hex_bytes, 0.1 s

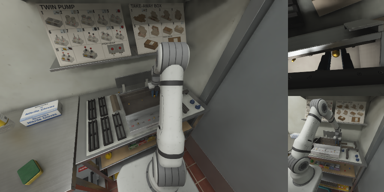R 89 579 632, 0 100 0, 97 0 26, 23. Base. Camera 1542, 0 68 73, 100 0 0

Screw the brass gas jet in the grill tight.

8008008007FF8045DFB5E800800800
